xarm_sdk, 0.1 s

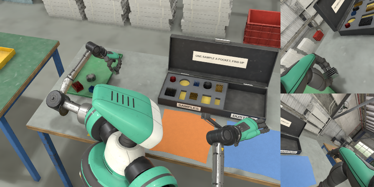R 498 -250 316, 43 0 -90, 90 0 43, 96, tips 15 -12 123, 21 106 124, 4 106 125, -13 107 122, -28 104 102. L 324 581 127, -1 0 -100, -99 -13 1, 19, tips 14 -29 124, 24 -63 126, 6 -63 125, -10 -43 56, -22 -42 51. Base. Camera -150 -657 1253, 32 62 -71, 86 -50 -6
right.set_servo_cartesian([498.2, -249.6, 315.6, 154.7, -0.2, 89.9])
right.set_gripper_position(850)
right.move_thumb(14.9, -12.1, 123.1)
right.move_index(21.1, 105.7, 124.2)
right.move_middle(3.9, 106.3, 125.3)
right.move_ring(-12.5, 106.7, 121.6)
right.move_little(-28.2, 104.4, 102.2)
left.set_servo_cartesian([324.4, 580.6, 127.5, 179.5, 0.0, -82.7])
left.set_gripper_position(168)
left.move_thumb(14.4, -29.0, 124.1)
left.move_index(23.9, -62.5, 125.5)
left.move_middle(6.2, -63.5, 125.0)
left.move_ring(-10.0, -42.6, 55.9)
left.move_little(-21.8, -41.6, 50.7)
base.move(0.0, 0.0, 0.0)

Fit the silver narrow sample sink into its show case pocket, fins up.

right.set_servo_cartesian([498.4, -249.8, 315.5, 154.7, -0.3, 89.9])
left.set_servo_cartesian([355.2, 545.4, 131.6, 179.8, 0.1, -86.6])
left.set_gripper_position(36)
left.move_thumb(16.7, -45.6, 119.6)
left.move_index(22.9, -53.7, 122.9)
left.move_middle(5.5, -56.9, 123.0)
left.move_ring(-10.1, -42.8, 55.8)
left.move_little(-21.1, -40.8, 51.4)
base.move(0.1, 0.0, 0.0)
